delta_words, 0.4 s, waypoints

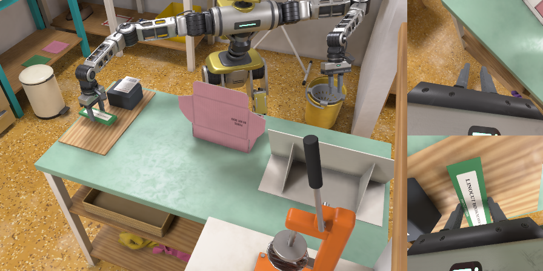R -480 1008 1202, 0 100 0, -46 0 -89, 54. L 529 936 1243, 8 90 -44, -99 0 -17, 25. Base. Camera 1062, -2 69 72, 100 2 0

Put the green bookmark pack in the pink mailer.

R right 71 up 77 away 2 ccw 1 close 10 L right 1
